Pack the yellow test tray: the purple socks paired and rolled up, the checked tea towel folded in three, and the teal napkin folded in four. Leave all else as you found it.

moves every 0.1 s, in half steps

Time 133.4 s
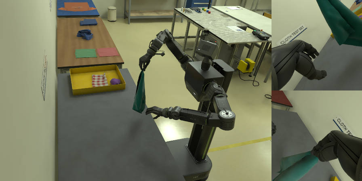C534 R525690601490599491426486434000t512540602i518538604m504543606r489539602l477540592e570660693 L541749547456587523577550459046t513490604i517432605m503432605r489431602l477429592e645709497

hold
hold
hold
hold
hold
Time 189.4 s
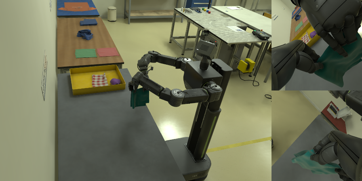C534 R535742618501600499528498404000t512528605i517540605m503539606r489538603l476572592e550714708 L511742610500600501529501404000t513471605i518459605m503460606r489461602l477460592e579710550

B503474501
B504469501
B505464500
B505459500
B505455501
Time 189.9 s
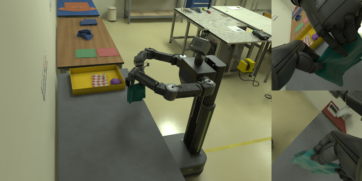C534 R527742635501600499528498404000t512528605i517540605m503539606r489538603l476572592e543714723 L504742627500600501529501404000t513471605i518459605m503460606r489461602l477460592e572710565

B506451501
B506448501
B507444500
B507441500
B508438501
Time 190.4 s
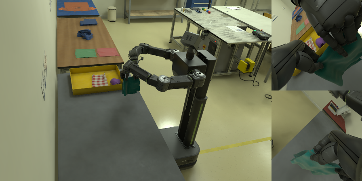C534 R516742662501600499528498404000t512528605i517540605m503539606r489538603l476572592e532714749 L492742654500600501529501404000t513471605i518459605m503460606r489461602l477460592e561710591

B508435501
B508433501
B508432501
B508431501
B508430501
